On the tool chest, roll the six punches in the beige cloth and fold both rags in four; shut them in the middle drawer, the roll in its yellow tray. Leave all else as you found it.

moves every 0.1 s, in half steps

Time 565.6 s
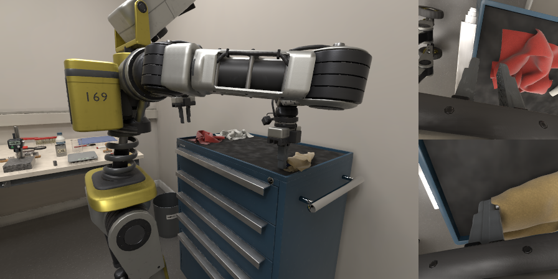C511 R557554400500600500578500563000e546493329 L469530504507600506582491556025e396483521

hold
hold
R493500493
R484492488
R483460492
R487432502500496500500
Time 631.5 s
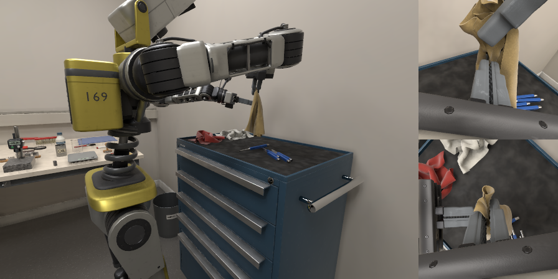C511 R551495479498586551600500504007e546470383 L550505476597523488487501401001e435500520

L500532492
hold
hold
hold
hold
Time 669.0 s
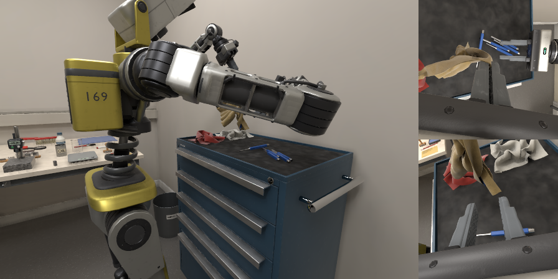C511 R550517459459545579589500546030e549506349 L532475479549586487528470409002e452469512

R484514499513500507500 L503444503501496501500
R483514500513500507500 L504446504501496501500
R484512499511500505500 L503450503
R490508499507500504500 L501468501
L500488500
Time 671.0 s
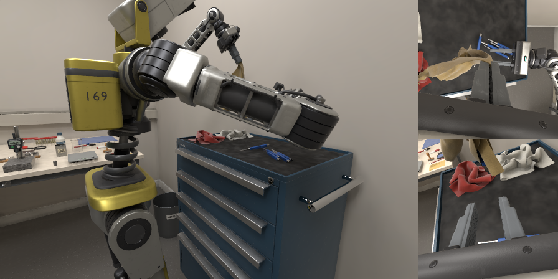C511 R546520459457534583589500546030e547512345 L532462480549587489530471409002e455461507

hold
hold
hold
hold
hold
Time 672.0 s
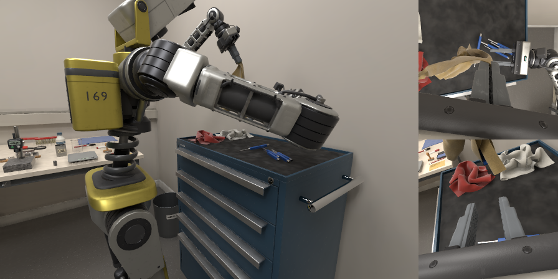C511 R546520459457534583589500546030e547512345 L532462480549587489530471409002e455461507

hold
hold
hold
hold
hold
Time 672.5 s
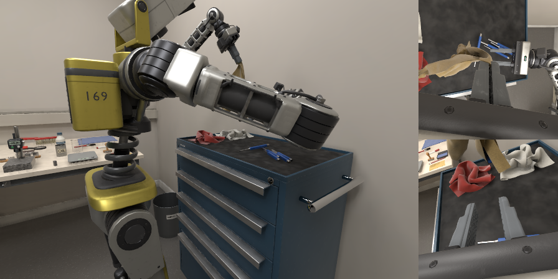C511 R546520459457534583589500546030e547512345 L532462480549587489530471409002e455461507

hold
hold
hold
hold
hold
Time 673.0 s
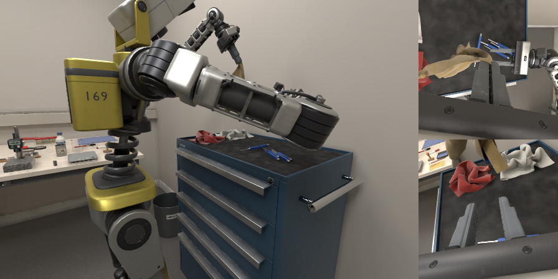C511 R546520459457534583589500546030e547512345 L532462480549587489530471409002e455461507

hold
hold
hold
hold
hold
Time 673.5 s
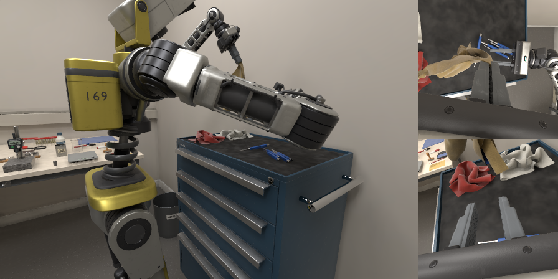C511 R546520459457534583589500546030e547512345 L532462480549587489530471409002e455461507

hold
hold
hold
hold
hold
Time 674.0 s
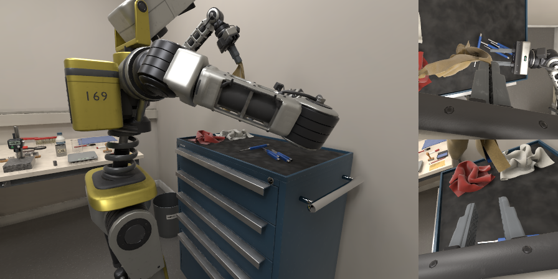C511 R546520459457534583589500546030e547512345 L532462480549587489530471409002e455461507

hold
hold
hold
hold
hold
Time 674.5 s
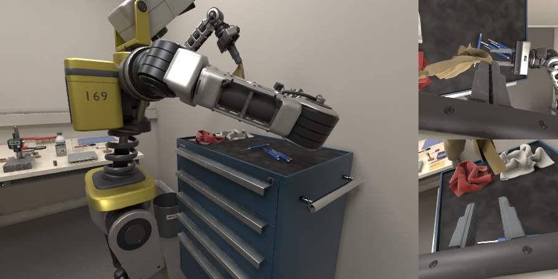C511 R546520459457534583589500546030e547512345 L532462480549587489530471409002e455461507

hold
hold
hold
hold
hold
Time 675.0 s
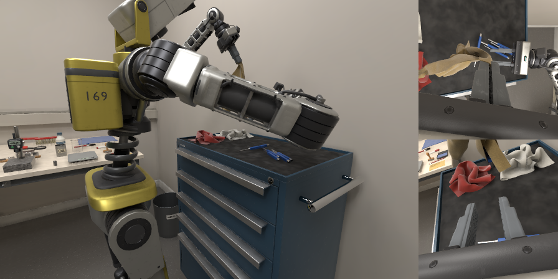C511 R546520459457534583589500546030e547512345 L532462480549587489530471409002e455461507

hold
hold
hold
hold
hold
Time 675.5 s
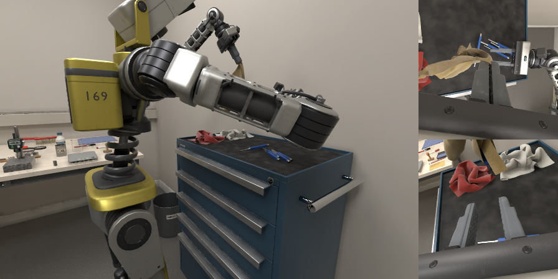C511 R546520459457534583589500546030e547512345 L532462480549587489530471409002e455461507

hold
hold
hold
hold
hold
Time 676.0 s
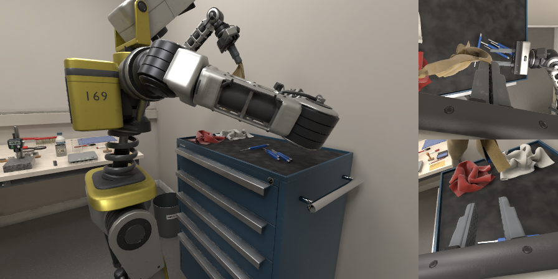C511 R546520459457534583589500546030e547512345 L532462480549587489530471409002e455461507

hold
hold
hold
hold
hold
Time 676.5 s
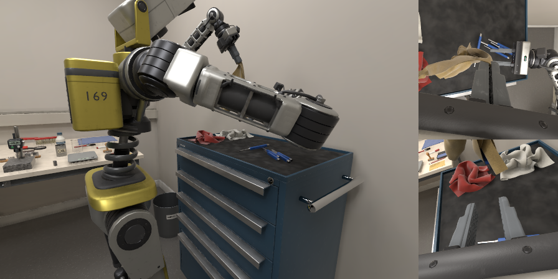C511 R546520459457534583589500546030e547512345 L532462480549587489530471409002e455461507

hold
hold
hold
hold
hold
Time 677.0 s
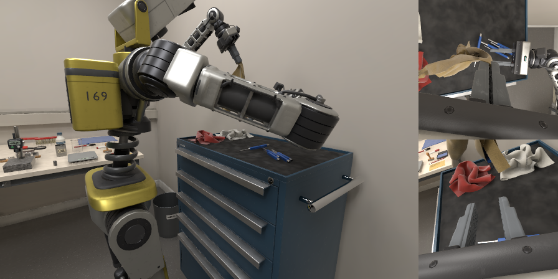C511 R546520459457534583589500546030e547512345 L532462480549587489530471409002e455461507

hold
hold
hold
hold
hold
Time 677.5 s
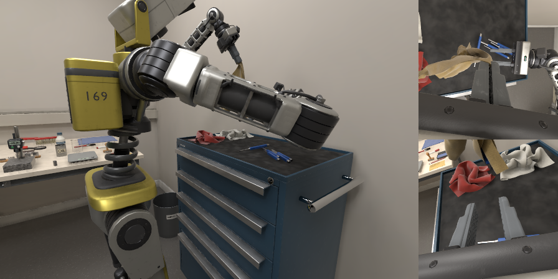C511 R546520459457534583589500546030e547512345 L532462480549587489530471409002e455461507

hold
hold
hold
hold
hold
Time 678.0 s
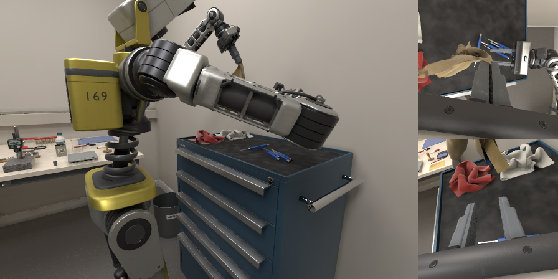C511 R546520459457534583589500546030e547512345 L532462480549587489530471409002e455461507

hold
hold
hold
hold
hold
hold
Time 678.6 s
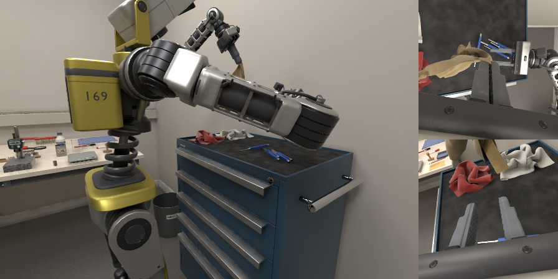C511 R546520459457534583589500546030e547512345 L532462480549587489530471409002e455461507

R493506519508500500486
R487510537517502500500
R484514546520502500500
R487512545518502498500
R487512543518500498500
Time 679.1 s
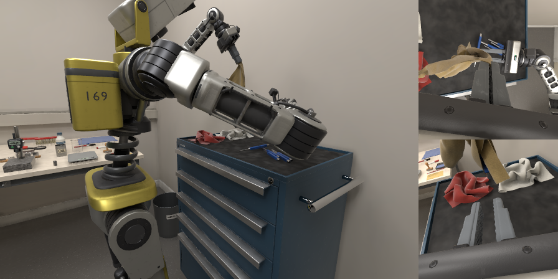C511 R543523468458523588589494545016e544519351 L532462480549587489530471409002e455461507

R487512543520502500500
R484512543518502501500
R485510541517502500500
R491506524
R497504509504500499500
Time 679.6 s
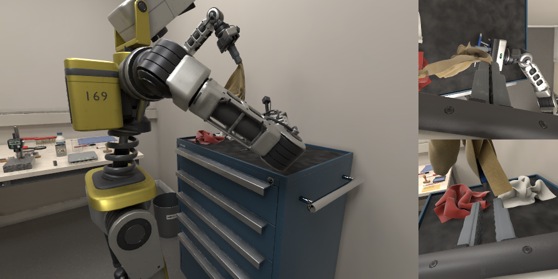C511 R539526478459510590590487543016e540527360 L532462480549587489530471409002e455461507

hold
hold
hold
R495500514500500500497
R489502528
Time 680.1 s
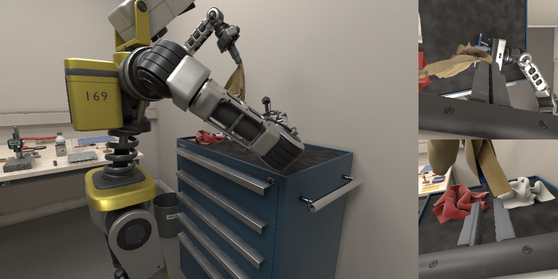C511 R539526479459510590589486543013e539528361 L532462480549587489530471409002e455461507

R485504536
R486502534
R492496520
R496492507
R500488500
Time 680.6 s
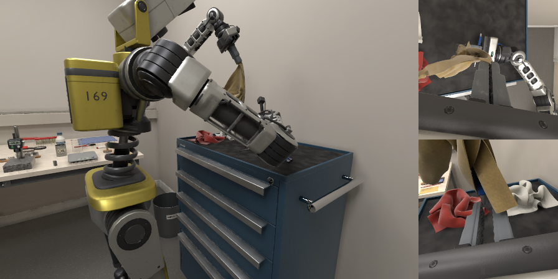C511 R536525486458510590589486543013e539527367 L532462480549587489530471409002e455461507

R500488500
R497488500
R497490500
R499492499
hold
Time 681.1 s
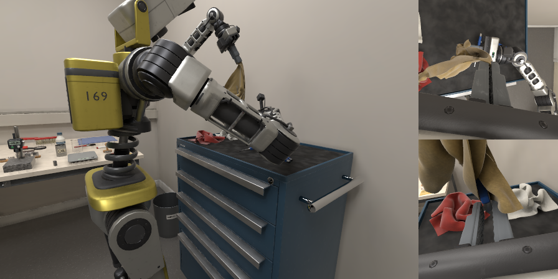C511 R536522486459510590589486543013e540526367 L532462480549587489530471409002e455461507

R500500500
hold
hold
hold
hold
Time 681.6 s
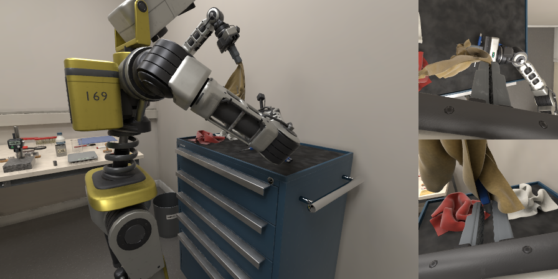C511 R536522486458510590589486543013e540526367 L532462480549587489530471409002e455461507

hold
hold
R500500500500500500487
hold
hold
hold
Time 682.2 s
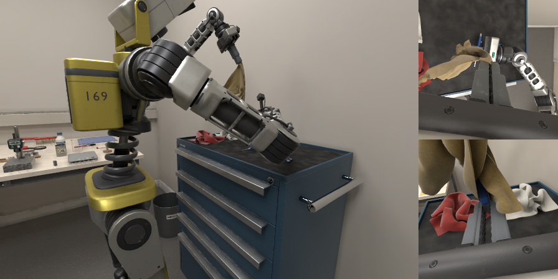C511 R536523486458510590589486543009e540526367 L532462480549587489530471409002e455461507

hold
hold
hold
hold
hold
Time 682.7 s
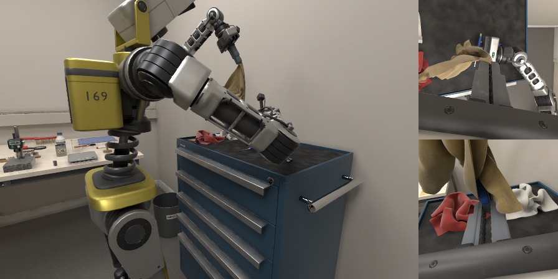C511 R536522486458510590589486543009e540526367 L532462480549587489530471409002e455461507

hold
hold
hold
hold
hold
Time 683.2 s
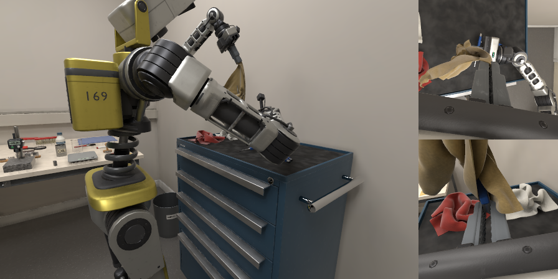C511 R536522486458510590589486543009e540526367 L532462480549587489530471409002e455461507

hold
hold
hold
hold
hold
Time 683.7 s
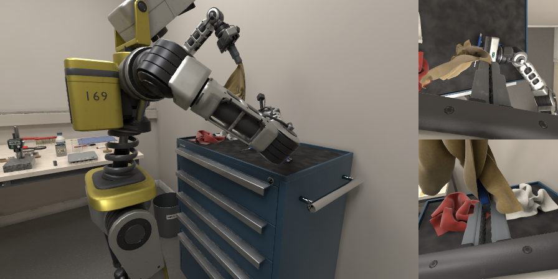C511 R536522486458510590589486543009e540526367 L532462480549587489530471409002e455461507

hold
hold
hold
L499494501
L499488501
